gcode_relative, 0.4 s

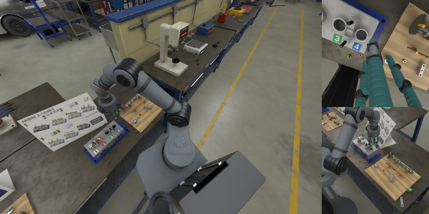R 513 204 170, 2 7 -100, 100 -2 2, 50. Base. Camera 1 130 853, 49 -30 -81, -52 -85 0

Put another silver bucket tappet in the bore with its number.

G91 G1 X29.7 Y-90.5 Z-6.2 A1.8 B-0.9 C4.1 S50.3
